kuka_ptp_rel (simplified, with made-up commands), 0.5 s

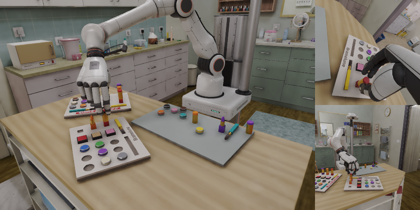R joints 22 29 80 19 73 -105, 700 -115 91, -1 0 -100, 69 72 0, 26, tips 21 43 176, 34 90 178, 8 92 178, -15 59 85, -31 58 77. Torso joints 423. Base. Camera 1120 524 421, -69 -60 -40, -65 76 -3

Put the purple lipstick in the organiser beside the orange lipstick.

PTP_REL {A1 -6.79, A2 -15.14, A3 18.90, A4 3.67, A5 -16.20, A6 18.46}
GRIP(26.5)
SET_index({index_x -0.3, index_y 1.1, index_z 0.3})
SET_middle({middle_x 1.0, middle_y -0.6, middle_z 0.0})
SET_ring({ring_x 0.1, ring_y -0.9, ring_z 4.6})
SET_little({little_x -0.1, little_y -0.8, little_z 4.4})
